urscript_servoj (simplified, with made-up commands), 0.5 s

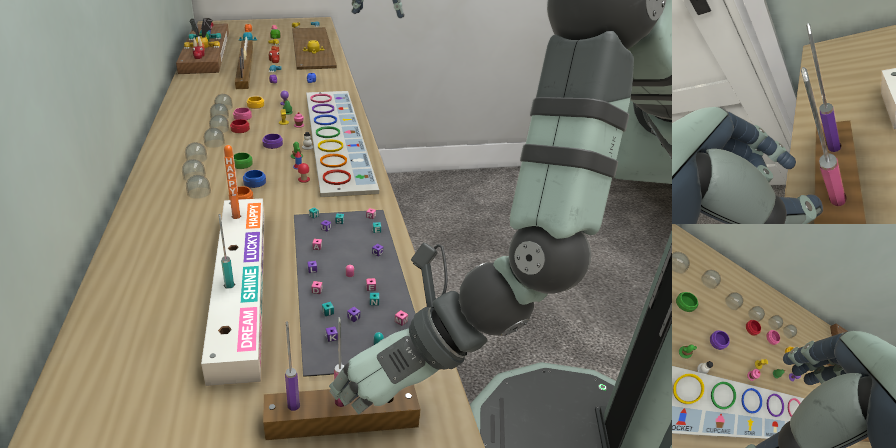R joints 156 29 36 97 58 -17 -18, 546 -264 331, 0 0 -100, 97 -26 0, 81, tips 13 -10 103, 18 89 104, 3 90 105, -11 90 102. L joints 138 32 -48 111 -41 20 9, 444 496 90, 37 -34 -87, -67 -74 1, 16, tips 13 -19 105, 13 -59 105, 5 -36 62, -9 -34 55. Torso joints 700. Base. Camera 361 940 600, 19 -82 -54, -98 -22 -1
right: servoj([2.7259, 0.5140, 0.6256, 1.6881, 1.0083, -0.2997, -0.3177])
right: rq_move(0)
right: set_thumb([0.013, -0.010, 0.103])
right: set_index([0.018, 0.089, 0.104])
right: set_middle([0.003, 0.090, 0.105])
right: set_ring([-0.011, 0.090, 0.102])
left: servoj([2.4002, 0.5518, -0.8372, 1.9412, -0.7117, 0.3471, 0.1548])
left: rq_move(205)
left: set_thumb([0.013, -0.019, 0.105])
left: set_index([0.013, -0.059, 0.105])
left: set_middle([0.005, -0.036, 0.062])
left: set_ring([-0.009, -0.034, 0.055])
set_torso([0.700])
set_base([0.000, 0.000, 0.0000])

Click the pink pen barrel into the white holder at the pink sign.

left: servoj([2.3621, 0.5249, -0.7649, 1.9374, -0.6607, 0.3837, 0.2033])
left: set_thumb([0.013, -0.019, 0.104])
left: set_middle([0.005, -0.037, 0.061])
set_base([0.000, 0.000, -0.0001])
